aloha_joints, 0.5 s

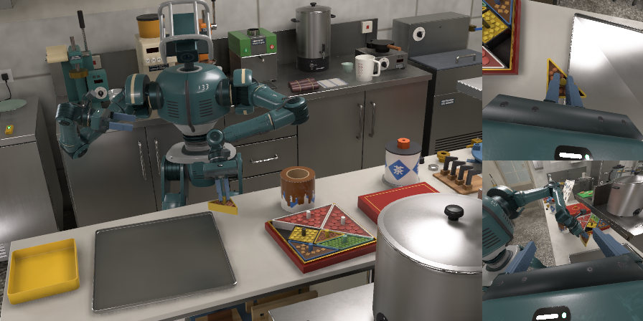R joints 54 43 -18 97 -51 87 -49, 431 -154 385, -13 96 -24, 98 16 10, 110. L joints 92 38 -103 115 -134 81 97, 521 150 137, 63 13 -77, 21 -98 0, 13. Torso joints 427. Base. Camera 2067 320 1008, -90 -6 -43, -4 100 -6
[1.607, 0.665, -1.799, 2.010, -2.338, 1.408, 1.690, 0.12, 0.950, 0.744, -0.319, 1.690, -0.891, 1.523, -0.857, 1.00, 0.427, 0.000, 0.000, 0.000]

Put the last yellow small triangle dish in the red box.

[1.689, 1.066, -1.883, 1.975, -2.184, 0.897, 0.988, 0.00, 0.966, 0.742, -0.321, 1.684, -0.889, 1.526, -0.847, 1.00, 0.422, 0.000, 0.000, 0.000]
